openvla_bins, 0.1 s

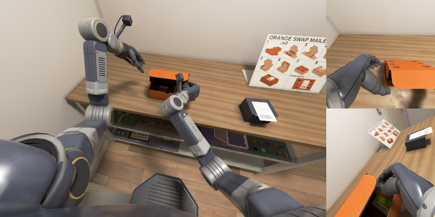R 131 -131 621, -7 -52 85, 100 -1 8, 0, tips 16 39 124, 20 52 125, 4 51 125, -11 42 119, -27 47 109. L -105 -211 576, 55 58 60, 10 66 -74, 79, tips 15 1 125, 21 -94 125, 4 -94 125, -13 -95 121, -27 -93 108. Base. Head 12 53. Camera 539, 0 -60 -80

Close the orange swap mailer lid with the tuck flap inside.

128 128 128 128 128 128 1 128 128 128 128 128 128 128 128 128 128 128 128 128 128 128 139 127 129 122 125 148 211 128 128 128 128 128 128 128 128 128 128 128 128 128 128 128 128 128 128 128 128
